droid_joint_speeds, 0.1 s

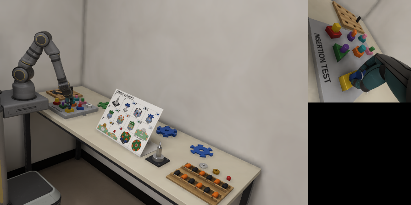R joints 48 21 4 142 81 35 -151, 325 -109 867, 1 1 -100, 87 50 1, 7, tips 12 26 103, 13 54 105, 5 38 53. Torso joints 588. Base. Camera -680 -1651 1597, 74 58 -33, 65 -75 13

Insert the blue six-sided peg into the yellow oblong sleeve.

[0.00, 0.00, 0.00, 0.00, 0.00, 0.00, 0.00, 1.00, 0.000, 0.000, 0.000, 0.000, 0.000, 0.000, 0.000, 0.000, 0.000, 0.000, 0.000, 0.000, 0.00]
